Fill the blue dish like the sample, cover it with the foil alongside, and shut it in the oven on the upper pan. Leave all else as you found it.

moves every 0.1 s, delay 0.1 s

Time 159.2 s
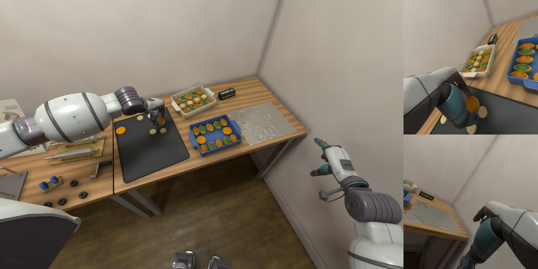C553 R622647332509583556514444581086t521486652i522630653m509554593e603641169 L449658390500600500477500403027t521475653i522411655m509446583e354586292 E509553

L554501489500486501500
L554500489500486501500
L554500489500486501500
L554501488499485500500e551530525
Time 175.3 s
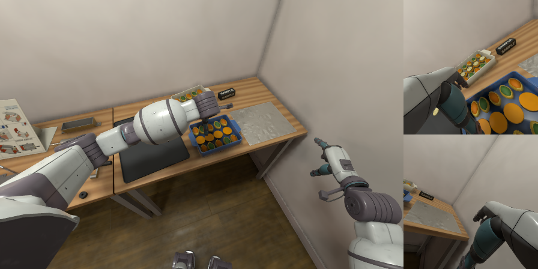C553 R622648332509583556514444581086t521486652i522630653m509554593e603641169 L500656384500600500538500407083t521513652i521372653m509446593e404617316 E509553

Lt500501500
hold
hold
hold
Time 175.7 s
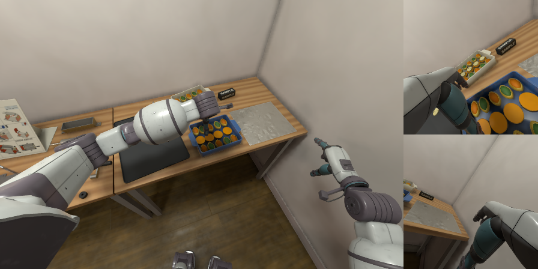C553 R622648332509583556514444581086t521486652i522630653m509554593e603641169 L500656384500600500538500407085t521514652i521372653m509446593e404617316 E509553

L487502501t500499500i500501500
L473505502t500496501i500504501
L458508502t500493501i500507501e464492486
L451510502t500490501i500507500e457488482
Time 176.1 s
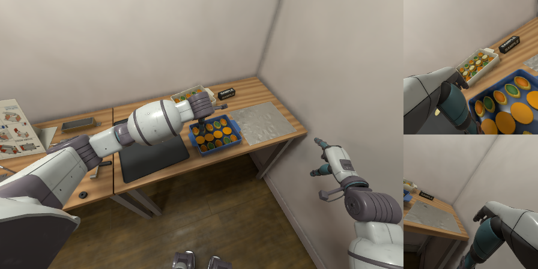C553 R621648332509583556514444581086t521486652i522630653m509554593e602641169 L492657384500600500538500407079t521511652i521379655m509446593e399616314 E509553

L446511503500500500500t500489501i500506499e455486479
L446510503t500490500i500505498e457486476
L447513502t500490500i500506499e459486475
L448515502t500489500i500508500e462485476
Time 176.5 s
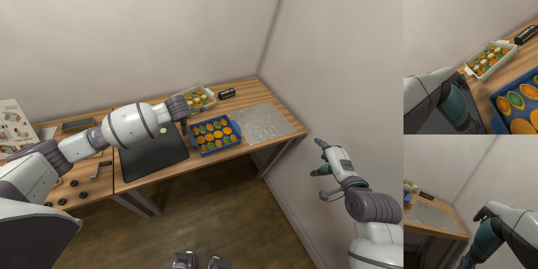C553 R622648332509583556514444581086t521486652i522630653m509554593e603641169 L470662385500600500538500407060t522498653i522388655m509446593e381611306 E509553

L451520503t500491498i500509496e466486477
L456523502t501490491i501510490e472488478
L466519502t502490485i502509485
L477514501t502491483i502507487
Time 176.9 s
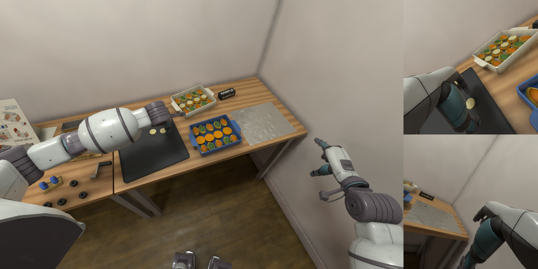C553 R622647332509583556514443581086t521486652i522630653m509554593e603641169 L451670386500600500538500407039t522484648i522402647m509446593e368605296 E509553

L490508501t501495490i501503492
L497503500t500497494i501502496
L500500500
Lt501499499i500501499
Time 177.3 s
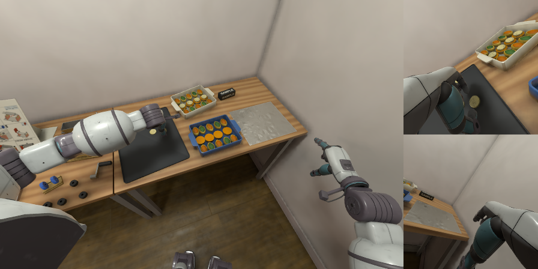C553 R622648332509583556514444581086t521486652i522630653m509554593e603641169 L447673386500600500538500407029t524476634i524407636m509446593e364604293 E509553

L500501501
L499505505t500500501
L497509509t499500500
L497512509
